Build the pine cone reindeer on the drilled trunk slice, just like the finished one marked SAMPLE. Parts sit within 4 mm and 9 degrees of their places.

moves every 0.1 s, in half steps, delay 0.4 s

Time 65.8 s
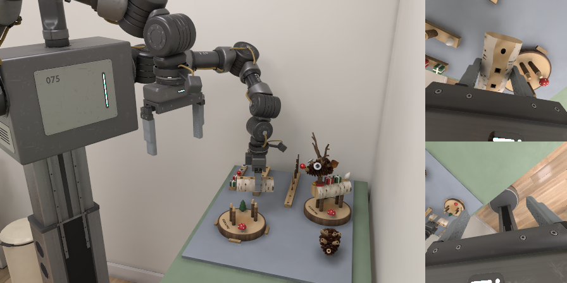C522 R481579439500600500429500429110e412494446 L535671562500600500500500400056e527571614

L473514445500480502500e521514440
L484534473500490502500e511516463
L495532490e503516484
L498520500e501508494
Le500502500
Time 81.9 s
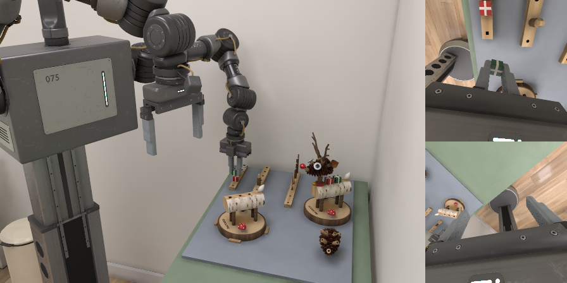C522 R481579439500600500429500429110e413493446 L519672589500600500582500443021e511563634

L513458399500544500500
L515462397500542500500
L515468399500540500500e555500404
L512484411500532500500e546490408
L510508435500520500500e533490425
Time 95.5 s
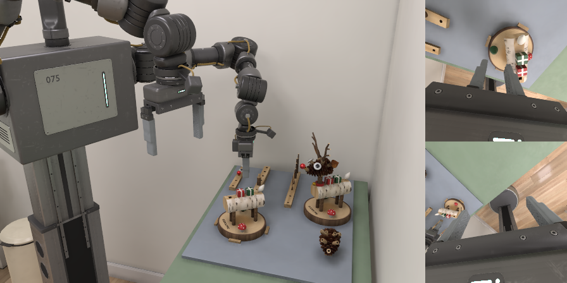C522 R481579439500600500429500429110e413494446 L528659562501600490476491403033e520566624

L532530591489572483500e438498547
L534534595490572481500
L532540589490570479500
L529550581492562479500
L521564558495544484500
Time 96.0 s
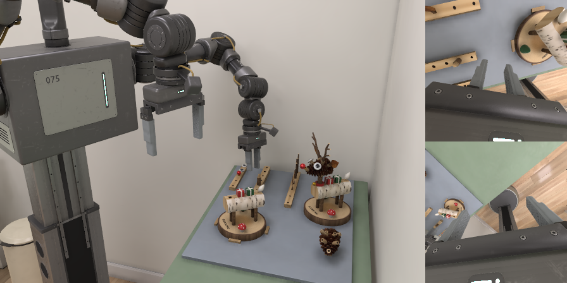C522 R481579439500600500429500430110e412494446 L536666586504598479423490437033e502564642

L515572537497526490500
L507568517
L502554504500504498500e545512466
L500538500e537506469
L496524500
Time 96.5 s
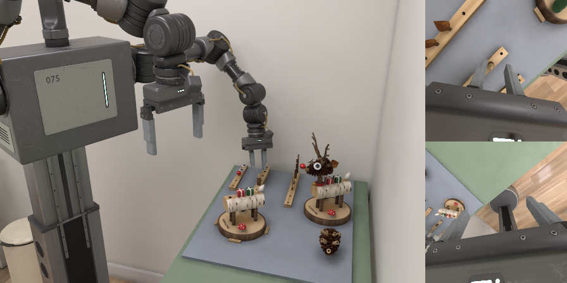C522 R481579439500600500429500429110e412494446 L542680603506595470403499478033e502565642

L498510498
hold
hold
hold
L500498500500500500477
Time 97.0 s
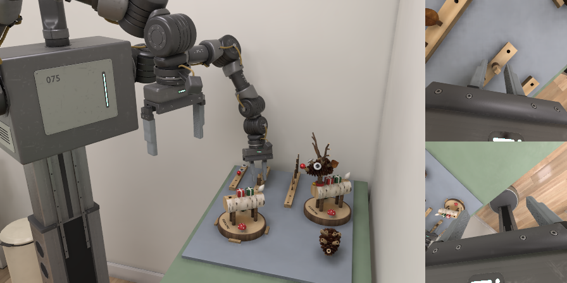C522 R481579439500600500429500429110e412494446 L542689604506595470402500479033e509567636

hold
hold
hold
hold
L500488500
L498472498
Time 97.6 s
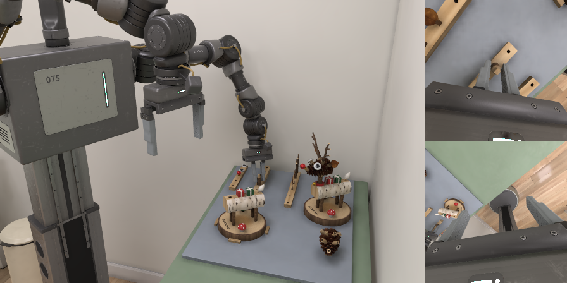C522 R481579439500600500429500429110e412494446 L542689604506595470402500479015e509567636

Re498500500 L495448491500504500500e472474524
L490430481502510500500e465468527
L478426458504522500500
L466432429504532500500
L458442412504540500500
L456448406502544502500
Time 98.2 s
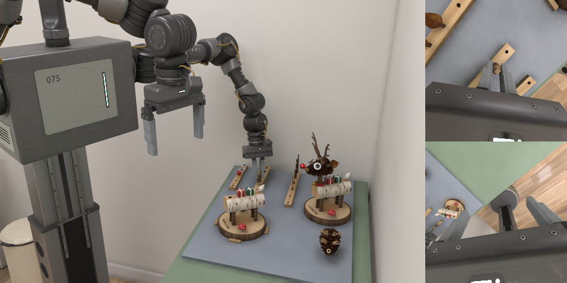C522 R481579439500600500429500429110e412494446 L542682603506595470402500481015e504562640

L454452404502546502500
L454456406502544502500
L452456403500544502500
L453458401500544502500
L453462401498544502500
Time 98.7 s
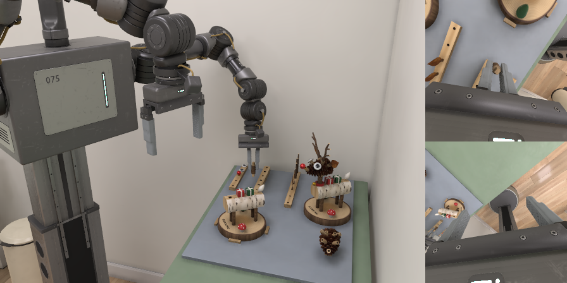C522 R481579439500600500429500429110e412494446 L533666584497596473401500512015e505560640

L453464401498542502500
L453470401498540504500
L454478406498538504500
L461498420496530502500e553518426
L473520441496518502500
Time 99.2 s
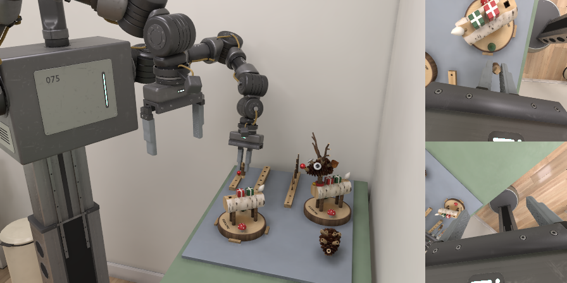C522 R481579439500600500429500429110e412494446 L521656560486596476413500549015e516565629

L485532471
L493528491
L500518500
L502506502500500498500
hold
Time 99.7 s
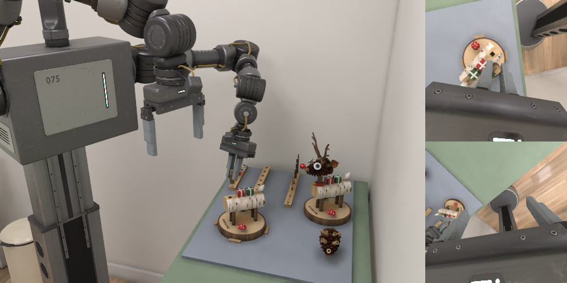C522 R481579439500600500429500429110e412494446 L512655540479595478427500569015e528570613

hold
L498500498
hold
hold
L500500500
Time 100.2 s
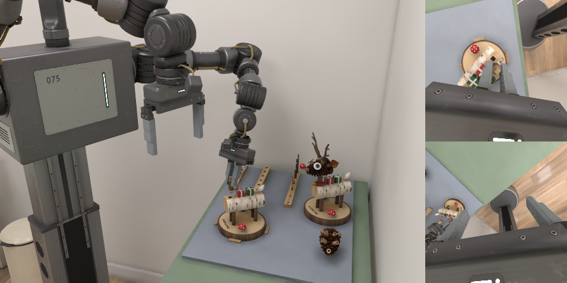C522 R481579439500600500429500429110e412494446 L512658540479595478427500569015e528571612

L498500496
L497500492500500502500
L497500490
L497502490
L497502490
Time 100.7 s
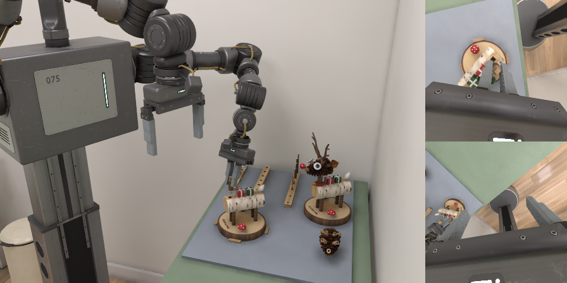C522 R481579439500600500429500429110e412494446 L512658540479595478427500569015e528571612

L497504492498500500500
L499506494
L500510498
L500510500
L500510500
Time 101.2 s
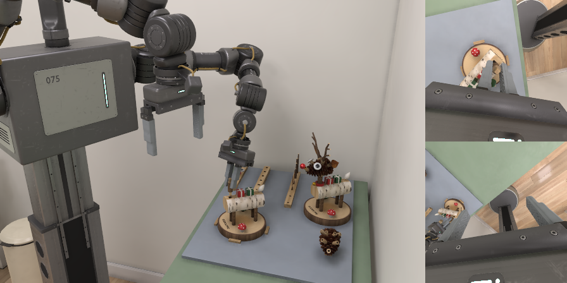C522 R481579439500600500429500429110e412494446 L511659537478595478427500569015e529572610

L500508500
L500510500
L500510500
L500510500
L500508500
